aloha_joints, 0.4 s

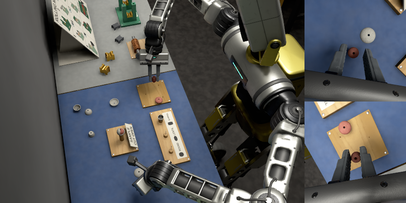R joints 111 76 -117 132 -83 63 -22, 336 -215 86, 9 33 -94, 96 -27 0, 18. L joints 97 52 -109 99 -81 52 -16, 498 178 56, 21 -36 -91, -87 -50 0, 31. Torso joints 405. Base. Camera 587 595 1119, -17 -55 -82, -96 29 0
[1.689, 0.900, -1.902, 1.735, -1.419, 0.906, -0.282, 0.29, 1.943, 1.323, -2.044, 2.305, -1.451, 1.098, -0.376, 0.17, 0.405, 0.000, 0.000, 0.000]

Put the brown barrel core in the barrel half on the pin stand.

[1.689, 0.901, -1.902, 1.735, -1.418, 0.906, -0.282, 0.29, 1.990, 0.938, -2.012, 2.332, -1.569, 1.003, 0.334, 0.16, 0.405, 0.000, 0.000, 0.000]
